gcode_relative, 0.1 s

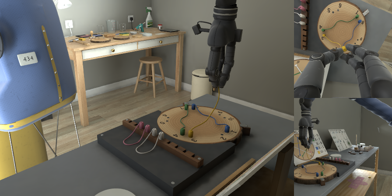R 810 67 157, -3 9 -100, 14 99 8, 0, tips 0 -10 175, 15 17 178, -15 -1 175. Camera 958 -665 397, -43 82 -38, 89 46 -1

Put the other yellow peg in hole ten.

G91 G1 X7.4 Y18.6 Z-19.6 A0.4 B0.0 C0.1 S0.0
